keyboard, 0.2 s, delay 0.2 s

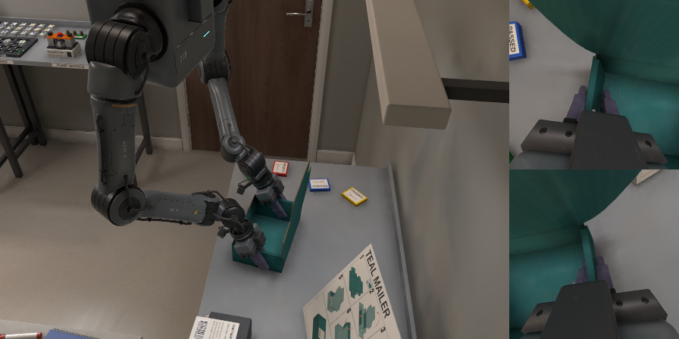R 35 1146 930, 48 87 -15, -30 0 -95, 13. L 100 1133 1143, 50 86 -13, -31 4 -95, 30. Base. Camera 1169, 0 64 77, 100 0 0

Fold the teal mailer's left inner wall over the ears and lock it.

R> x13 L> x9
